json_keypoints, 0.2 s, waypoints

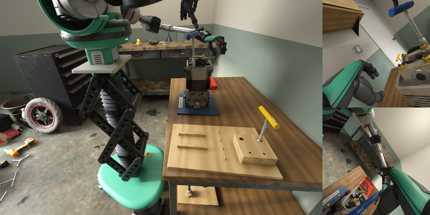R 376 48 1206, 16 23 -96, -24 95 19, 96, tips 6 -27 115, 24 128 113, 4 135 116, -15 130 111, -34 116 93. L 549 153 1044, 30 -51 -81, -37 72 -59, 42, tips 15 -18 124, 21 -75 125, 4 -76 125, -9 -41 57, -21 -41 52. Base. Camera 316 -740 1242, -10 85 -51, 100 8 -6
{"right": {"points": [357.3, 19.4, 1321.0, 390.7, -7.5, 1194.9, 362.3, 102.7, 1217.1], "thumb": [5.9, -27.4, 115.1], "index": [23.9, 127.6, 112.5], "middle": [4.2, 135.0, 116.4], "ring": [-15.2, 129.9, 110.9], "little": [-33.7, 116.3, 93.3]}, "left": {"points": [513.1, 214.3, 1140.6, 537.7, 175.6, 1025.4, 560.6, 130.8, 1062.2], "thumb": [15.0, -18.1, 124.3], "index": [20.9, -75.3, 125.0], "middle": [3.5, -75.6, 125.3], "ring": [-9.4, -41.2, 57.2], "little": [-21.3, -40.6, 51.8]}, "base": [0.0, 0.0, 0.000]}

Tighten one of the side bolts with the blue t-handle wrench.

{"right": {"points": [383.2, 22.0, 1318.6, 416.4, -15.5, 1195.1, 362.7, 86.9, 1204.0], "thumb": [6.0, -29.5, 113.8], "index": [24.0, 129.2, 111.8], "middle": [4.5, 135.1, 116.3], "ring": [-14.8, 129.8, 110.3], "little": [-33.8, 115.5, 93.8]}, "left": {"points": [513.8, 214.6, 1140.3, 538.3, 175.8, 1025.2, 561.2, 131.1, 1062.0], "thumb": [14.8, -17.9, 124.1], "ring": [-9.5, -41.3, 57.1], "little": [-20.8, -39.9, 52.3]}}
